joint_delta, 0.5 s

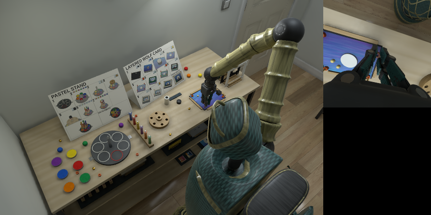R joints 160 30 -9 129 -46 -34 23, 533 -401 65, -1 1 -100, 5 100 1, 10. Torso joints 541. Base. Camera -133 490 1257, 51 -41 -76, -62 -79 0

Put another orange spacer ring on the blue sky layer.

R491494497501495511504498 B500500500
